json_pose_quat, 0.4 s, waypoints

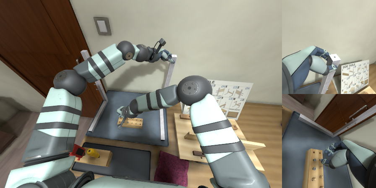R 430 162 121, 1 1 -100, 64 77 1, 18, tips 12 24 104, 20 54 105, 5 55 105, -8 34 55. L 624 -114 446, -2 -88 -47, -100 2 -1, 19, tips 13 -22 104, 20 -54 106, 5 -54 105, -8 -36 47. Base. Head 6 48. Camera 134 9 699, 67 6 -74, 10 -100 0
{"right": {"position": [0.430, 0.162, 0.121], "rotation": [0.002, 0.337, 0.941, 0.006], "gripper": 0.018, "thumb": [0.012, 0.024, 0.104], "index": [0.020, 0.054, 0.105], "middle": [0.005, 0.055, 0.105], "ring": [-0.008, 0.034, 0.055]}, "left": {"position": [0.624, -0.114, 0.446], "rotation": [0.367, 0.597, -0.614, 0.362], "gripper": 0.019, "thumb": [0.013, -0.022, 0.104], "index": [0.020, -0.054, 0.106], "middle": [0.005, -0.054, 0.105], "ring": [-0.008, -0.036, 0.047]}, "base": [0.000, 0.000, 0.000], "head": [0.097, 0.835]}

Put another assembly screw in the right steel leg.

{"right": {"position": [0.425, 0.164, 0.086], "rotation": [0.003, 0.338, 0.941, 0.006], "thumb": [0.012, 0.024, 0.105], "middle": [0.005, 0.055, 0.106]}, "left": {"position": [0.624, -0.114, 0.445], "rotation": [0.367, 0.598, -0.614, 0.361], "gripper": 0.004, "thumb": [0.021, -0.070, 0.073], "index": [0.016, -0.026, 0.092], "middle": [0.004, -0.030, 0.092]}}
